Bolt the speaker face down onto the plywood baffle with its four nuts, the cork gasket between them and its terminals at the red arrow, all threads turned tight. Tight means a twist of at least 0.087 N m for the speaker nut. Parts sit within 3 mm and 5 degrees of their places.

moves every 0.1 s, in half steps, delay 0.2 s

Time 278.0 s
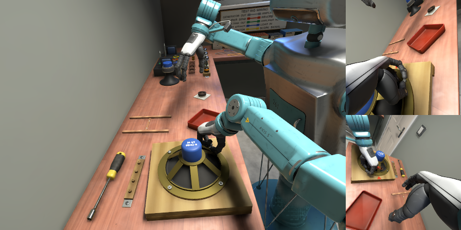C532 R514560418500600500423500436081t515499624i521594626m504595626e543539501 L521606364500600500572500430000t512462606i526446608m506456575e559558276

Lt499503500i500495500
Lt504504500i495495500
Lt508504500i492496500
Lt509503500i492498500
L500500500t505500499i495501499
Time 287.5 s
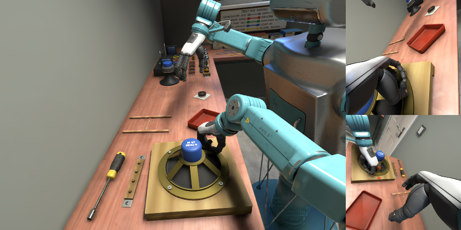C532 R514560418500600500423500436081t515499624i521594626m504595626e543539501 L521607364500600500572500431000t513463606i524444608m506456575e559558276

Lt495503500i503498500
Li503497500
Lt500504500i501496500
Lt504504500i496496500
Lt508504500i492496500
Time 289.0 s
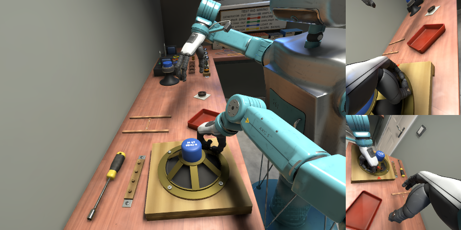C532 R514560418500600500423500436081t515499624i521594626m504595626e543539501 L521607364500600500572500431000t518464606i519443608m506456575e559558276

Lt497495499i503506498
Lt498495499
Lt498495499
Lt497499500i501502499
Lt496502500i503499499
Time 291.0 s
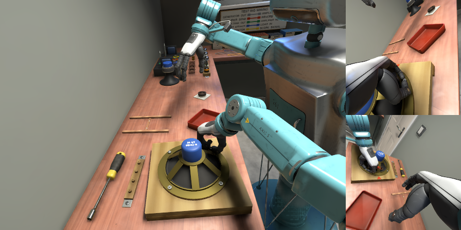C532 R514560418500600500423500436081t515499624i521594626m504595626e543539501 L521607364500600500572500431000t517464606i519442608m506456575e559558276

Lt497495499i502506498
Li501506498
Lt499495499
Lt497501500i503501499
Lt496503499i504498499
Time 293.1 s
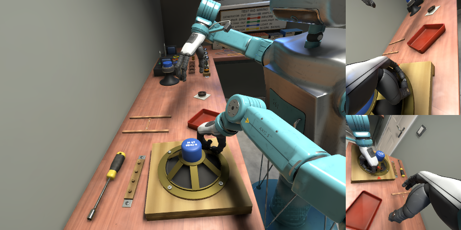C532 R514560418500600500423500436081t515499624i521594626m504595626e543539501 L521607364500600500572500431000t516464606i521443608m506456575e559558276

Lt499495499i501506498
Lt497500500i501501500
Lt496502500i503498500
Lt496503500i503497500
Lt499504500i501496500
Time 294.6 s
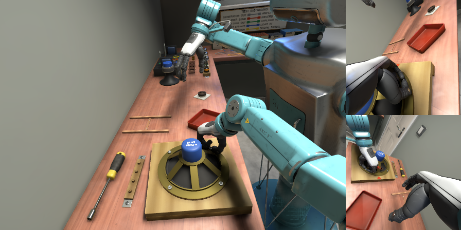C532 R514560418500600500423500436081t515499624i521594626m504595626e543539501 L521607364500600500572500431000t519465605i519442608m506456575e559558276

Lt497496498i502505497
Lt496496498i503505497
Lt496495498i503506498
Li502506498
Lt498495499
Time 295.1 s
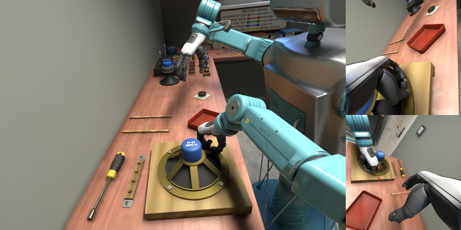C532 R514560418500600500423500436081t515499624i521594626m504595626e543539501 L521607364500600500572500431000t515464606i521443608m506456575e559558276

Li500505498
Lt497501500i503500500
Lt496503500i504498500
L500502500t497504500i503497500
Lt501504500i498495500
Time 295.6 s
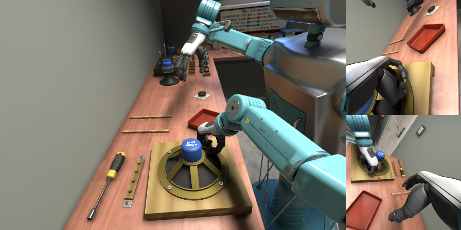C532 R514560418500600500423500436081t515499624i521594626m504595626e543539501 L521607364500600500572500431000t511462606i525445608m506456575e559558276

Lt506504500i494495500
Lt509503500i491496500
Li493499500
Lt504499500i496503499
Lt501497500i499506499
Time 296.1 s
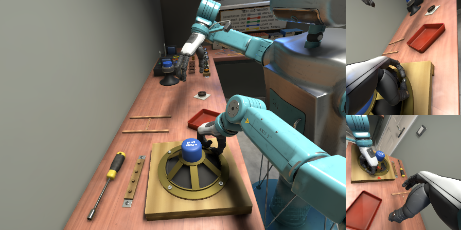C532 R514560417500600500423500436081t515499624i521594626m504595626e543539501 L521607363500600500572500431004t515467605i522439608m506456575e559558276

Lt500494499i501507499
Li501506499
Lt499497499
Lt498497499
Li502505498
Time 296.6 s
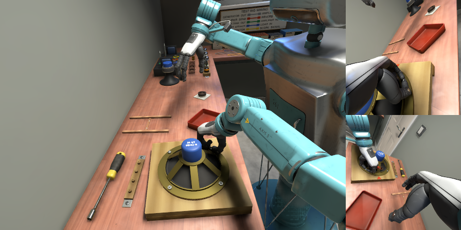C532 R514560418500600500423500436081t515499624i521594626m504595626e543539501 L521607364500600500572500431000t518465606i518443608m506456575e559558276

Lt497496499i503505498
Lt496495498
Li503506497
Lt498495499
Lt499495499i501505498
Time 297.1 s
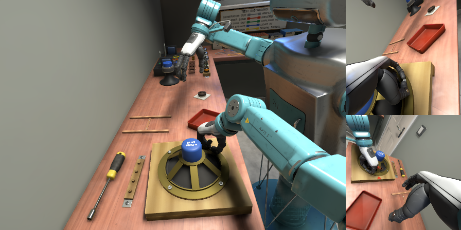C532 R514560418500600500423500436081t515499624i521594626m504595626e543539501 L521607364500600500572500431000t515464606i522444608m506456575e559558276

Lt497500500i502501500
Lt495502500i503498500
Lt496503500i503497500
Lt499503500i500495500
Lt504504500i495495500
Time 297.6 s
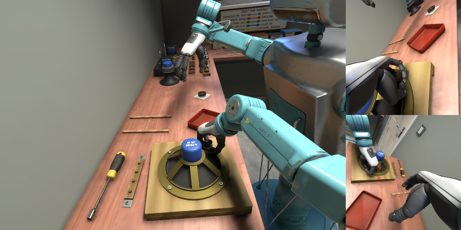C532 R514560418500600500423500436081t515499624i521594626m504595626e543539501 L521607364500600500572500431000t510462606i526445608m506456575e559558276

Lt508504500i492496500
Lt509503500i492498500
Lt506500500i496501500
L500500500t502498499i498504499
Lt500495499i500507499
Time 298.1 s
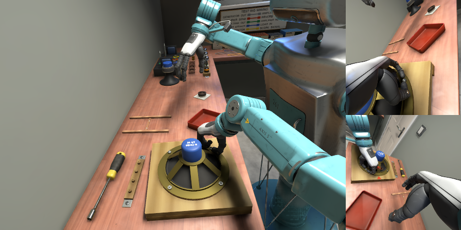C532 R514560418500600500423500436081t515499624i521594626m504595626e543539501 L521607364500600500572500431004t517467606i520439608m506456575e559558276

Lt499495499i501507498
Li501505499
Lt498497499
Li502505498
Lt497496499
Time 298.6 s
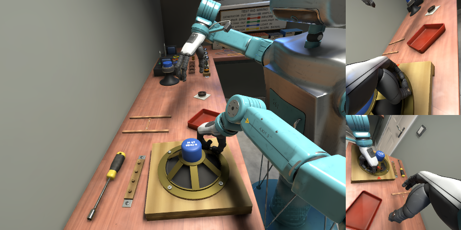C532 R514560418500600500423500436081t515499624i521594626m504595626e543539501 L521607364500600500572500431000t518464606i519443608m506456575e559558276

Lt497496499i503505498
Lt497495499
Lt497495499i502506498
Lt498495499
Lt497499500i502502500
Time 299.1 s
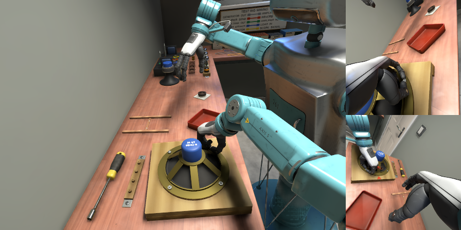C532 R514560418500600500423500436081t515499624i521594626m504595626e543539501 L521607364500600500572500431000t514463606i522444608m506456575e559558276

Lt497502500i503499500
Lt496503500i504497500
Lt498503500i502496500
Lt502504500i497496500
Lt507504500i493496500
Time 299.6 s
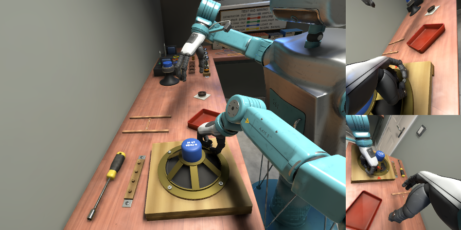C532 R514560418500600500423500436081t515499624i521594626m504595626e543539501 L522607364500600500572500430000t510463606i527444608m506456575e559558276

Lt509504500i491497499
Lt507501500i494499499
Lt503499499i497503499
Lt501496499i500506499
Lt500495499i501507499
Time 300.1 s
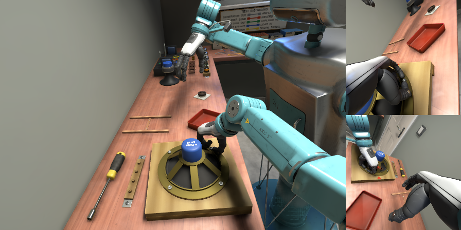C532 R514560418500600500423500436081t515499624i521594626m504595626e543539501 L521607363500600500572500431005t518467606i519439607m506456575e559558276

Lt499496500
Li501505499
Lt498497499
Lt497496498i502505498
Lt496496498i503505498
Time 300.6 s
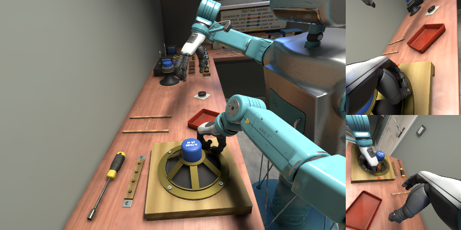C532 R514560418500600500423500436081t515499624i521594626m504595626e543539501 L521607364500600500572500431000t518464606i519443608m506456575e559558276

Lt496495498i503505498
Li502506498
Lt498495499i501506498
Lt499495499i501505498
Lt497500500i503500499
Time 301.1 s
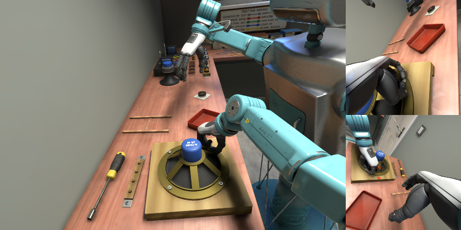C532 R514560418500600500423500436081t515499624i521594626m504595626e543539501 L521607364500600500572500430000t512463606i523444608m506456575e559558276

Lt496502500i504498500
Lt497503500i503497500
Lt500504500i499495500
Lt505505500i494495500
Lt508504500i491496500
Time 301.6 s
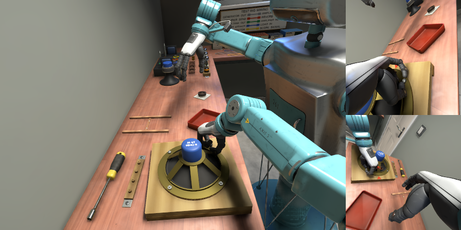C532 R514560418500600500423500436081t515499624i521594626m504595626e543539501 L522607364500600500572500430000t509463605i528443608m506456575e559558276

Lt508502500
Lt505500500i496502500
Lt502497499i499505499
Lt500495499i500507499
Lt499495499i501506498
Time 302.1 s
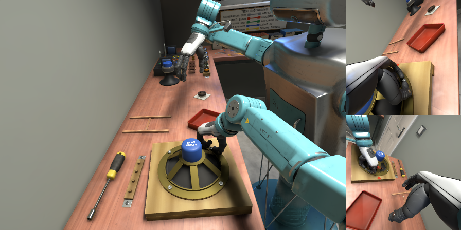C532 R514560418500600500423500436081t515499624i521594626m504595626e543539501 L521607364500600500572500431004t519467605i518440608m506456575e559558276

Li501505499
Lt498497499
Lt498496499i502505498
Lt497496499i503505498
Lt497495499i503505498
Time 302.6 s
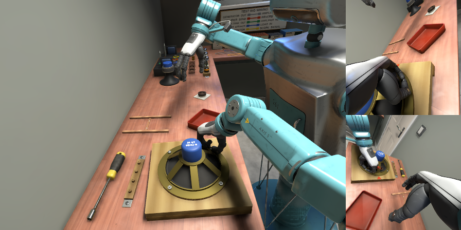C532 R514560418500600500423500436081t515499624i521594626m504595626e543539501 L521607364500600500572500431000t517464606i519443608m506456575e559558276

Lt497495499i502506498
Li502506498
Lt499495499
Lt497500499i501501499
Lt496502499i503498499
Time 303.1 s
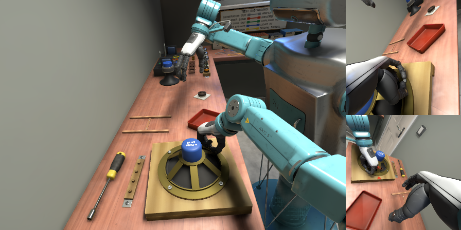C532 R514560418500600500423500436081t515499624i521594626m504595626e543539501 L521607364500600500572500431000t512463606i525445608m506456575e559558276

Lt496503500i503497500
Lt499503500i501496500
Lt503504500i496495500
Lt507504500i492496500
Lt509503500i492497500
